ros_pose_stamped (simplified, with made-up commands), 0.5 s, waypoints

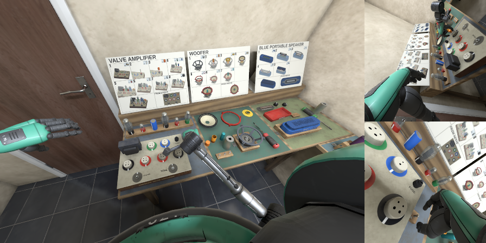R 408 -155 55, 0 -31 -95, 100 0 0, 19, tips 15 22 125, 16 69 126, 6 44 74, -10 40 66, -21 39 60. L 432 333 240, 52 -7 -85, -28 93 -24, 96, tips 15 12 123, 21 -106 124, 4 -106 125, -13 -107 122, -28 -104 102. Base. Head -14 46. Camera 89 -20 604, 66 -17 -73, -25 -97 1
right_pose: {position: {x: 0.4082, y: -0.1552, z: 0.0547}, orientation: {x: 0.698, y: 0.699, z: -0.112, w: 0.109}}
right_gripper: {position: 0.0192}
right_thumb: {thumb_x: 0.0154, thumb_y: 0.0223, thumb_z: 0.1247}
right_index: {index_x: 0.0156, index_y: 0.0695, index_z: 0.1257}
right_middle: {middle_x: 0.0061, middle_y: 0.0435, middle_z: 0.0742}
right_ring: {ring_x: -0.0098, ring_y: 0.0404, ring_z: 0.0665}
right_little: {little_x: -0.0210, little_y: 0.0394, little_z: 0.0597}
left_pose: {position: {x: 0.4323, y: 0.3325, z: 0.2404}, orientation: {x: -0.169, y: 0.946, z: -0.082, w: 0.262}}
left_gripper: {position: 0.0960}
left_thumb: {thumb_x: 0.0151, thumb_y: 0.0120, thumb_z: 0.1231}
left_index: {index_x: 0.0211, index_y: -0.1057, index_z: 0.1242}
left_middle: {middle_x: 0.0040, middle_y: -0.1062, middle_z: 0.1253}
left_ring: {ring_x: -0.0125, ring_y: -0.1069, ring_z: 0.1215}
left_little: {little_x: -0.0281, little_y: -0.1044, little_z: 0.1022}
base: {forward: 0.0000, left: 0.0000, turn_left: 0.000}
head: {pan: -0.249, tilt: 0.800}

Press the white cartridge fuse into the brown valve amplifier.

right_pose: {position: {x: 0.4082, y: -0.1552, z: 0.0447}, orientation: {x: 0.697, y: 0.700, z: -0.111, w: 0.110}}
right_gripper: {position: 0.0101}
right_thumb: {thumb_x: 0.0151, thumb_y: 0.0289, thumb_z: 0.1245}
right_index: {index_x: 0.0154, index_y: 0.0632, index_z: 0.1253}
right_middle: {middle_x: 0.0061, middle_y: 0.0436, middle_z: 0.0743}
right_ring: {ring_x: -0.0098, ring_y: 0.0405, ring_z: 0.0663}
right_little: {little_x: -0.0210, little_y: 0.0384, little_z: 0.0598}
left_pose: {position: {x: 0.4323, y: 0.3326, z: 0.2403}, orientation: {x: -0.170, y: 0.947, z: -0.083, w: 0.261}}
base: {forward: 0.0003, left: 0.0004, turn_left: 0.000}
head: {pan: -0.250, tilt: 0.798}
